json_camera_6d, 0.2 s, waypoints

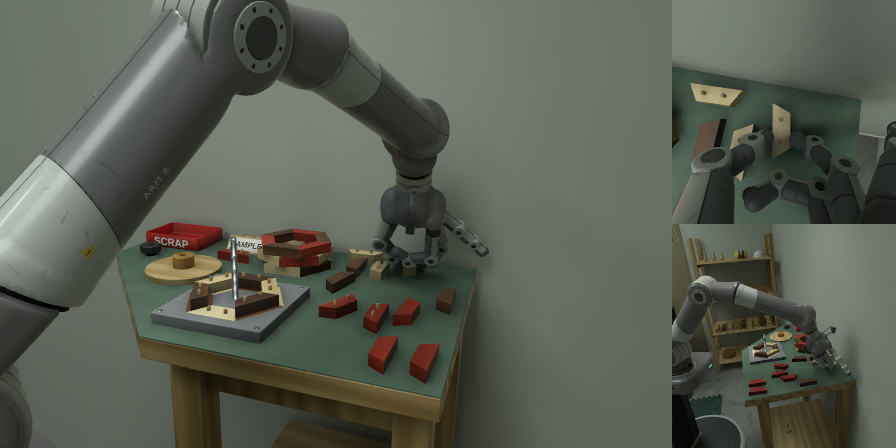R 143 70 967, 8 78 63, 98 7 -20, 18, tips 0 -26 176, 30 126 155, 0 16 177, -30 -25 119. Camera 336, 1 -97 -25
{"arm": {"position": [0.143, 0.070, 0.967], "rotation": [0.200, -0.628, 0.752, 0.977, 0.067, -0.203], "gripper": 0.018, "thumb": [0.000, -0.026, 0.176], "index": [0.030, 0.126, 0.155], "middle": [0.000, 0.016, 0.177], "ring": [-0.030, -0.025, 0.119]}}

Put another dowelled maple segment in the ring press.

{"arm": {"position": [0.141, 0.048, 0.958], "rotation": [0.176, -0.630, 0.756, 0.982, 0.060, -0.178], "gripper": 0.004, "thumb": [0.000, -0.013, 0.172], "index": [0.030, 0.127, 0.156], "middle": [0.000, 0.001, 0.171], "ring": [-0.030, -0.025, 0.119]}}
